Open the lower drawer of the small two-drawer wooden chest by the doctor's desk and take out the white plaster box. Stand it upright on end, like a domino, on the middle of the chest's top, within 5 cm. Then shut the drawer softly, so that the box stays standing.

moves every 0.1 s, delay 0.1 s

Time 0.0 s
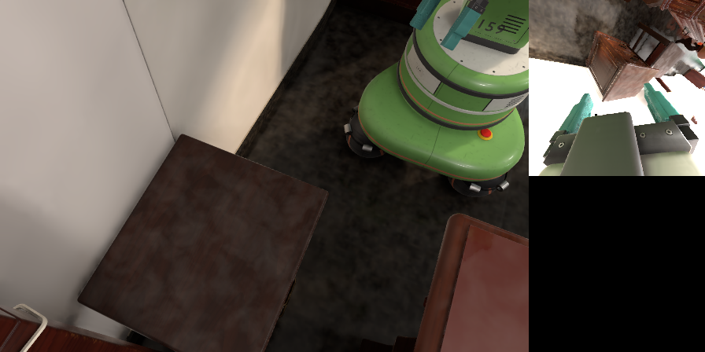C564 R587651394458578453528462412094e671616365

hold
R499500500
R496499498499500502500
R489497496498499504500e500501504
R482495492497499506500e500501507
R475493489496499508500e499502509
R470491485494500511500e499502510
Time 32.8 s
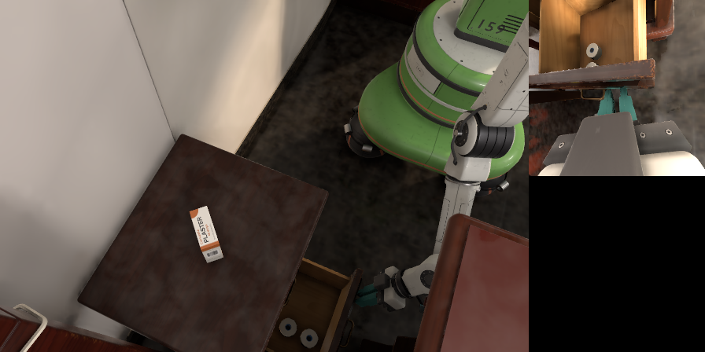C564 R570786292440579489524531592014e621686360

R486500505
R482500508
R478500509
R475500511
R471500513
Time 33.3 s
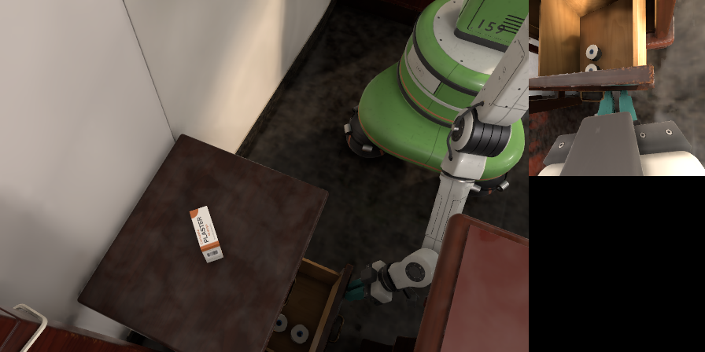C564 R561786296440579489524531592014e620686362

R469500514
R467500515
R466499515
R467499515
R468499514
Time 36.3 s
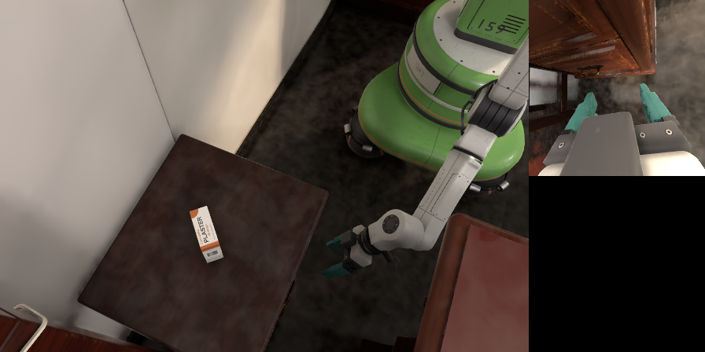C564 R549773315440579488524532592084e633688377

hold
hold
hold
hold
hold
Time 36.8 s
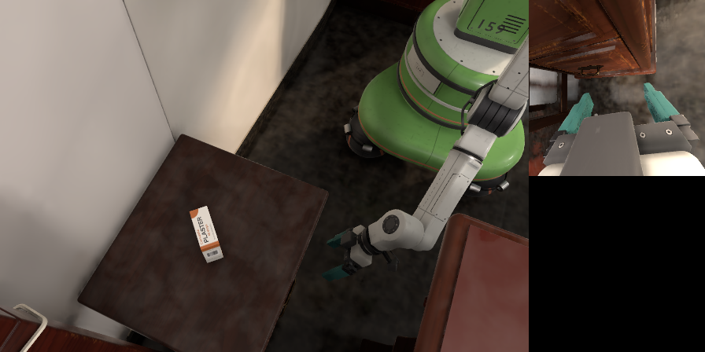C564 R549773315440579489524532592094e633688377

hold
hold
hold
hold
hold
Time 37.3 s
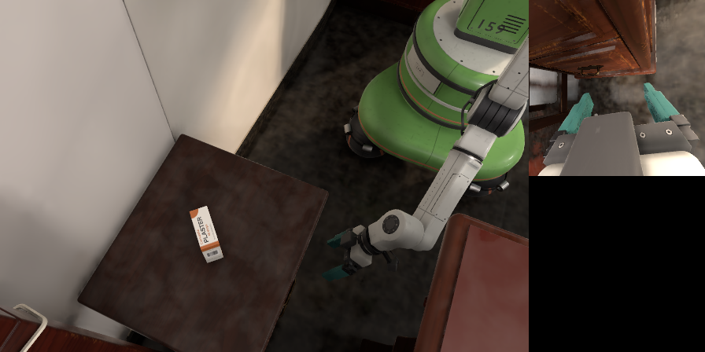C564 R549773315440579489524532592094e633688377

done
